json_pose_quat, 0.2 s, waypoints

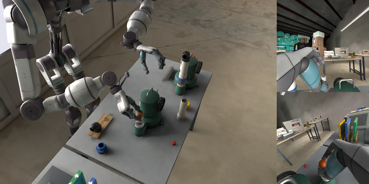R 667 -32 166, 60 39 -70, 55 -84 0, 15, tips 21 34 153, 23 84 155, 9 56 78. L 583 202 305, 67 -38 -64, -75 -38 -55, 70, tips 21 -13 153, 33 -103 154, 9 -103 154. Base. Camera 1171 -657 1125, -45 55 -70, 77 64 1
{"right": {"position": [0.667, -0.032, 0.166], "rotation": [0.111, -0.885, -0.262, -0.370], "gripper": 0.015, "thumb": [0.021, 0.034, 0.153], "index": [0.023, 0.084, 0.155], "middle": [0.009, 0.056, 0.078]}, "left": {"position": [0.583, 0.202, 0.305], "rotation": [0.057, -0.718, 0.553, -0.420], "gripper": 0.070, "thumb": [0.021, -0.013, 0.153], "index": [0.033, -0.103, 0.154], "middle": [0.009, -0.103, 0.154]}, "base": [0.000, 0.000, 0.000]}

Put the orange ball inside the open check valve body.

{"right": {"position": [0.667, -0.032, 0.159], "gripper": 0.000, "thumb": [0.024, 0.047, 0.150], "index": [0.025, 0.071, 0.152]}}
